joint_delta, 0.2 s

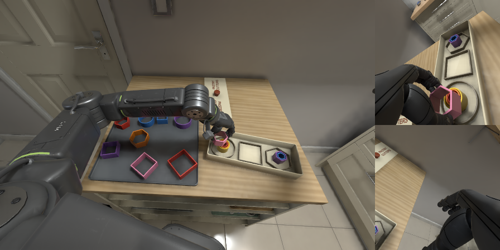R joints -6 124 23 118 -78 57 -136, 466 -294 321, 0 0 -100, 100 0 0, 81, tips 13 -10 103, 18 89 104, 3 90 105, -11 90 102, -24 88 86. L joints 68 37 -75 119 59 -66 28, 451 11 94, 0 1 -100, -60 80 1, 41, tips 12 -11 104, 20 -65 105, 5 -65 105, -8 -34 48, -18 -34 44. Torso joints 704. Base. Head 18 51. Camera 126 24 529, 60 20 -77, 32 -95 0

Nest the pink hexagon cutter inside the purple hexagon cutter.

R501499500500500500500500 L506351484429397429648485t501486498i499507499m500508498r500500500l500499499 B500500500
